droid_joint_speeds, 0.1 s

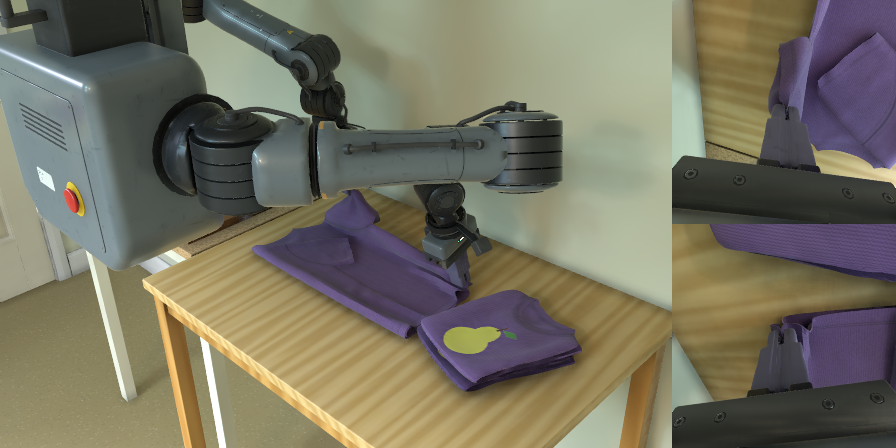R joints 90 44 -111 108 -61 -22 61, 502 -219 40, 30 0 -95, -95 0 -30, 4. L joints 107 20 -119 102 -63 -2 -99, 516 94 120, 23 1 -97, -97 0 -23, 2. Torso joints 526. Base. Camera -406 -935 777, 57 67 -47, 74 -67 -5

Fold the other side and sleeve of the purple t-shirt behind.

[-0.02, 0.06, -0.04, 0.14, 0.07, -0.24, 0.03, 1.00, 0.02, 0.05, -0.07, 0.40, 0.09, -0.36, 0.29, 0.94, 0.005, 0.000, 0.000, 0.00]
